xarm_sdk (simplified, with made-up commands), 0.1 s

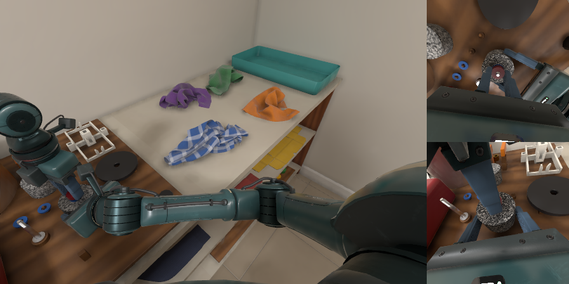R 486 119 894, 70 49 -52, 57 -82 0, 73. L 497 127 937, 0 0 -100, -72 -69 0, 26. Base. Camera 104 -38 1330, 67 -34 -66, -46 -89 0
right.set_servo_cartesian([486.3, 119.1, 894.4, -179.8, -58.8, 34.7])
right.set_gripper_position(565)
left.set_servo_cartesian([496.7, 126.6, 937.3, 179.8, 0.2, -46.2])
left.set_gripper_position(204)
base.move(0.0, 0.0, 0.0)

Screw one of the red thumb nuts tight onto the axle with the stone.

right.set_servo_cartesian([486.6, 118.9, 894.2, -179.6, -58.7, 34.5])
right.set_gripper_position(488)
left.set_servo_cartesian([496.5, 126.3, 936.3, 179.4, 0.1, -46.1])
left.set_gripper_position(3)
